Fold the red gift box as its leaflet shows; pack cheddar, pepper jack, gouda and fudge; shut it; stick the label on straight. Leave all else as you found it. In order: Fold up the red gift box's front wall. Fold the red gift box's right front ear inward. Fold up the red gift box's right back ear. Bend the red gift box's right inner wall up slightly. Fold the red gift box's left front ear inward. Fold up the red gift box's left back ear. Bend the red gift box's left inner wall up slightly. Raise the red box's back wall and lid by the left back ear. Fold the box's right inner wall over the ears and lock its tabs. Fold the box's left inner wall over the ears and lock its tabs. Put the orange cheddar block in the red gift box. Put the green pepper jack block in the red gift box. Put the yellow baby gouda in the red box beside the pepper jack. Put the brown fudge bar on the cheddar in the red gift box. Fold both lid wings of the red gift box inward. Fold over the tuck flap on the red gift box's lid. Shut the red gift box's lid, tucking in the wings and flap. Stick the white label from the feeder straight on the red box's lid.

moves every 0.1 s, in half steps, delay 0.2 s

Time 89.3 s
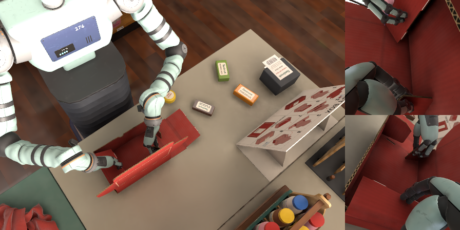C563 R446762327486599497596514524076t513492604i517578605m504582605e364736340 L491767348533592478536509593000t511466604i518458605m505457604e510741446

R507514495503466493500t500505500i500495500m499494501
R507514495501472496500t499506500i500495500m500495501
R506514497502484498500t499507500i500501500m500501500
R504514501502494498500m500502500 Lt507463476m499512493
R505516503t500505500m500503500
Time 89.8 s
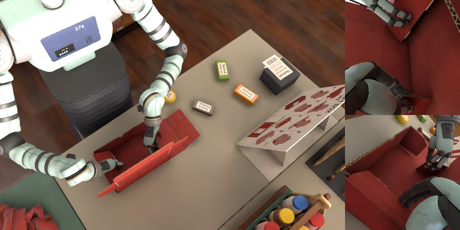C563 R449766325493600496585508553059t513502604i517572605m503574605e368735339 L491767348533592478536509593000t511466604i518458605m505457604e510741446

R505514503t500505500
R502512500t500506500
R499510496t500505500
R497508494t500505500
R495508497t500506500i500493500m500497500
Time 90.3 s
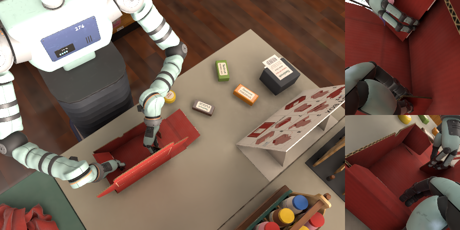C563 R450770325494600497584507554054t513509604i517575605m503577605e369736341 L491767348533592478536509593000t510466603i518459605m503457604e510741446

R495508497t500506500
R493506497t500506499i500490500m500496500
R493506497t501507499i500490500m500496500
R493504497t501508499i500490500m500495500
R493502497t501508499i500490499m500495499
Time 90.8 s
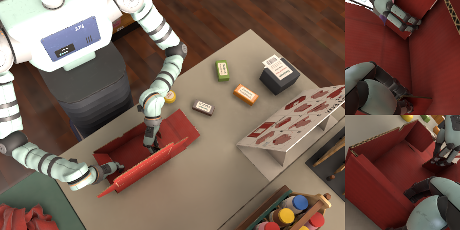C563 R449772324494600496584507554044t513516604i517572605m504574605e369737341 L491767348533592478536509593000t510466603i518459605m503457604e510741446

R493502497t500509499i500490499m500495499
R493500497502500498500t500509499i500490499m500495500
R493498497503500495500t500509498i500489499m500495500
R493498497504500491500t501510498i500489498m500495500
R493498497508500486500t501510497i500489498m500495499 Lt507463476m501513492
